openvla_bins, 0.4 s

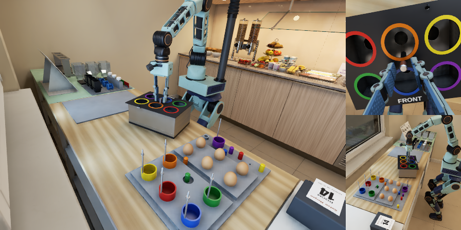R -63 -91 916, -6 89 45, -92 -22 32, 34. Base. Camera 491, 7 -89 -45

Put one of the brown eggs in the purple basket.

140 106 105 128 121 125 111 128 128 128
